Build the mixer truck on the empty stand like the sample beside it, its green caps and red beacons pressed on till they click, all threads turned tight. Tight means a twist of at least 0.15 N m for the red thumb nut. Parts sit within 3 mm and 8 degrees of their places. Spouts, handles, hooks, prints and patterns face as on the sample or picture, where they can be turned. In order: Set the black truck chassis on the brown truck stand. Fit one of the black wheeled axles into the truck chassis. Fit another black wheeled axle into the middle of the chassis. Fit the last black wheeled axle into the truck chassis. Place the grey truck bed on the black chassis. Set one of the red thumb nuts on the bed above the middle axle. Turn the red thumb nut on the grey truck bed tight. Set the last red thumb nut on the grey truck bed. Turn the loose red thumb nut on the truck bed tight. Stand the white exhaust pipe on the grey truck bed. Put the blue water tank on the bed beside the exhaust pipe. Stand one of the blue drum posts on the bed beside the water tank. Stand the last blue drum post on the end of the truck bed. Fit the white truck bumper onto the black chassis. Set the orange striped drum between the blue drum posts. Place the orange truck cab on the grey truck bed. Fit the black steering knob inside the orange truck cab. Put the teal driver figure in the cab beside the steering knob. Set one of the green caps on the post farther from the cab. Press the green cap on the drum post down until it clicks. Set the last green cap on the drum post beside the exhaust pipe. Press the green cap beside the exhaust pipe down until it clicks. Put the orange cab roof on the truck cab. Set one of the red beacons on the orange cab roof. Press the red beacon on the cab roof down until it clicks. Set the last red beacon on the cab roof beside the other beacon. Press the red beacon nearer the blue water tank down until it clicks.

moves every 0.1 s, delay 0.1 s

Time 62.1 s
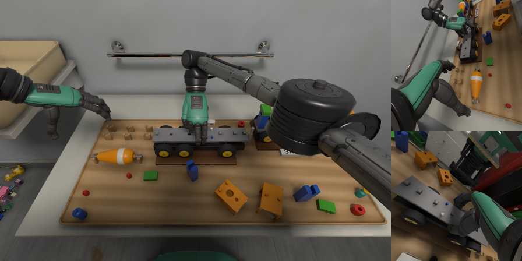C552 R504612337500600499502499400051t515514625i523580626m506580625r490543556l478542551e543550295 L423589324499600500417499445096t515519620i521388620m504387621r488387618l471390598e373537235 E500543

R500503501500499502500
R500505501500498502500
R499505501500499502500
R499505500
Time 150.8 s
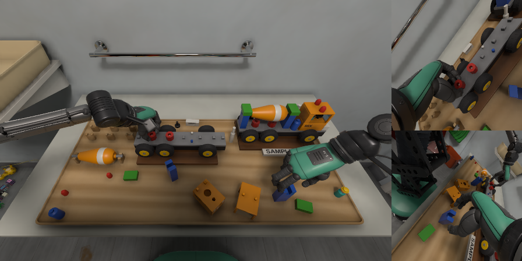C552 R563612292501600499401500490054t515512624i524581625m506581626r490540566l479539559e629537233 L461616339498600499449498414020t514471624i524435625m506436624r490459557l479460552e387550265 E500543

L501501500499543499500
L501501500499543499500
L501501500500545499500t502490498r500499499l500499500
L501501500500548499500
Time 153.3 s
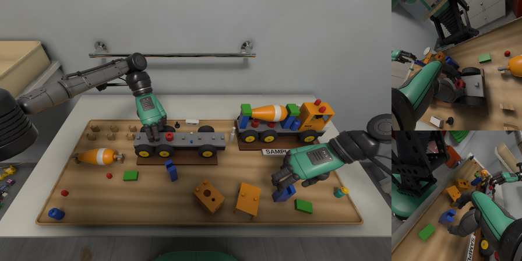C552 R563612292501600499401500490054t515512624i524581625m506581626r490540566l479539559e629537233 L462616339500600500459500591019t519471624i523435625m506438624r490457556l478458551e422552291 E500543

L499500500500518500500
L500500500t492479493
L500500500500504501500
hold
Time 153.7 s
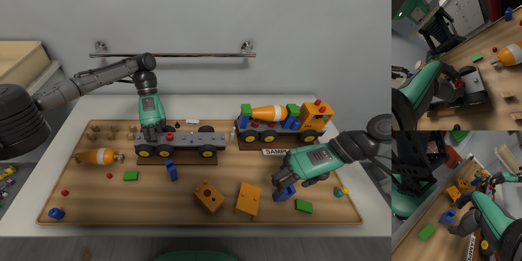C552 R563612292501600499401500490054t515512624i524581625m506581626r490540566l479539559e629537233 L462616339500600500477500597018t521470624i523436625m506438624r490457556l478458551e425551292 E500543

Lt490480493
L500501499
L500501499500502500500
L500501499500504500500t489480492i499510497
L500501500500506500500
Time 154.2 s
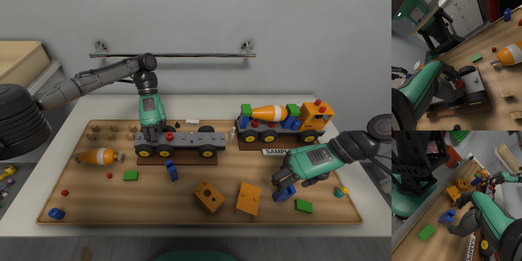C552 R563612292501600499401500490054t515512624i524581625m506581626r490540566l479539559e629537233 L462616339499600500479500598018t520470624i523436625m506438624r490457556l478458551e426551292 E500543

L501501500500506500500t488480492
hold
hold
Lt491483495i500508498m500506498
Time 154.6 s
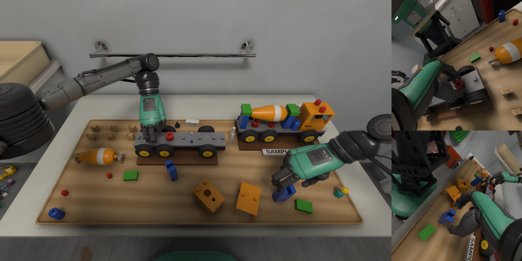C552 R563612292501600499401500490054t515512624i524581625m506581626r490540566l479539559e629537233 L462616339499600500483500599019t520470624i523435625m506438624r490457556l478458551e427551293 E500543

L500500499t495493498i500503499m500503499
Lt500501500i500499500m500499500
Lt500501500
L501500500t499502500i500498500m500498500
Lt499502500i500498500m500498500
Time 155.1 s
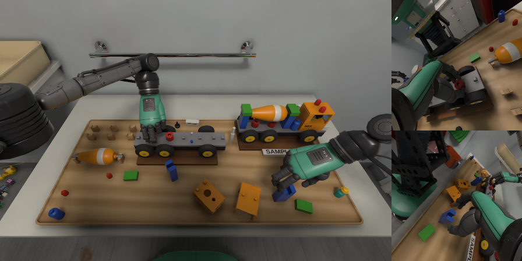C552 R563612292501600499401500490054t515512624i524581625m506581626r490540566l479539559e629537233 L462616339499600500484500599022t521472624i523434625m506436624r490457556l478458551e427551293 E500543

L500500500500501500500t499504500i500495500m500495500
Lt497506500i500495500m500493500r500500503l500500503
Lt496505500m501494501r500502506l501502505
Lt496503500i500498500m501496501r500501504l501502506
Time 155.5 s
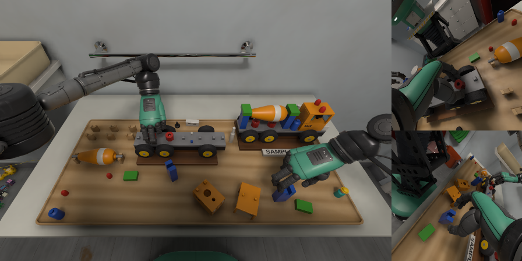C552 R563612292501600499401500490054t515512624i524581625m506581626r490540566l479539559e629537233 L462616339499600500484500599034t518478624i524429625m506430624r490458559l478459554e427551293 E500543

Lr500502506l500501503
Lr500502503l500500502
Lt499500500m500499500r500502503l500500502
Lr500500502
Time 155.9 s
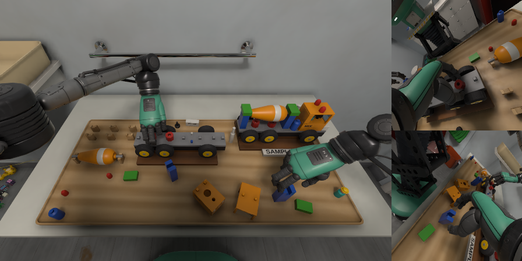C552 R563612292501600499401500490054t515512624i524581625m506581626r490540566l479539559e629537233 L462616339499600500484500599036t515479624i524428625m507428625r490460565l478460558e427551293 E500543

L500499500
L500491500l500501501
L501482500500499500500t500499500i500501500m500502500
L508476501500491500500t500498500m500501500e495489501
L517477501499480501500t500491499i500504500m500504499r500500499l501500499e496490501
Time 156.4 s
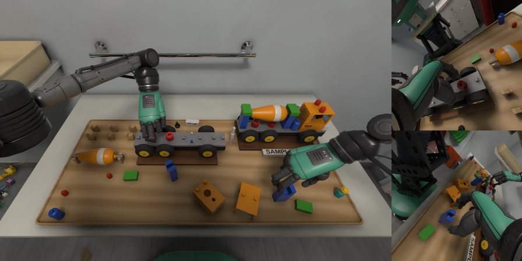C552 R563612292501600499401500490054t515512624i524581625m506581626r490540566l479539559e629537233 L463611339499600500480500598035t515478624i524429625m507428625r490460566l478461559e426549293 E500543

L524483502499471501500t499500500i500499500m499500500r499500500l501500500
L528491503500467501500t500493499i500504500m500504499r500500499l500500499
L528495504500466500500t500503501i500500501m500500501r500500501l500500501
L528498503500466500500i500501500
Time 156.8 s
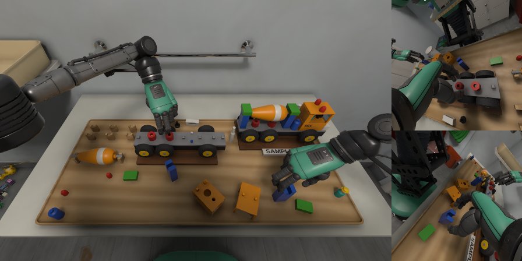C552 R563612292501600499401500490054t515512624i524581625m506581626r490540566l479539559e629537232 L473605340498600499441500581027t515473624i524431625m506431625r490460565l479461559e423548292 E500543

L526499502500466500500i500499500
L526500502500466500500e485502494
L524500503500466500500e484500494
L523501503499466500500e484500493
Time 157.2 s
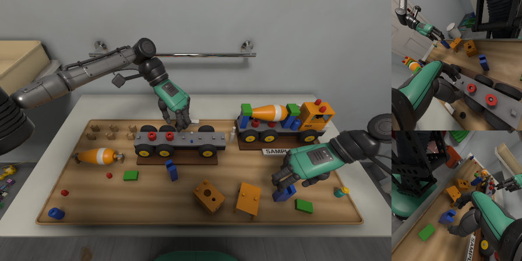C552 R563612292501600499401500490054t515512624i524581625m506581626r490540566l479539559e629537233 L484605342498600497411499545031t515477625i524430625m506430626r490460566l479461560e418549290 E500543

L522501502499466500500
L522501502500466500500
L523501502500466500500
L522501502500466500500
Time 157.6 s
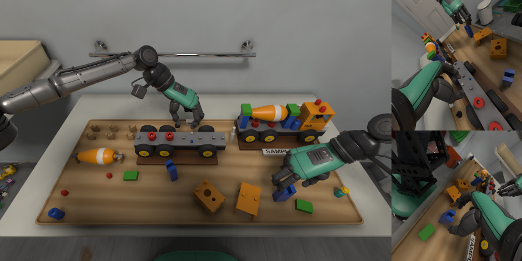C552 R563612292501600499401500490054t515512624i524581625m506581626r490540566l479539559e629537232 L493606343499600495400499500031t515477625i524430625m506430626r490460566l479461560e413549288 E500543

L522501502500466500500e494490499
L522500502500466500500e497486501
L522500502500466499500e502485504
L522500502500466499500e507488506
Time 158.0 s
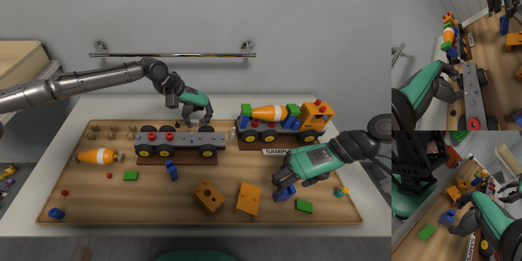C552 R563612292501600499401500490054t515512624i524581625m506581626r490540566l479539559e629537233 L501606344501600495408499460031t515477625i524430625m506430626r490460566l479461560e412546288 E500543

L523500502500465499500
L523500502499465500500
L523500502499465499500
L524500503500465499500
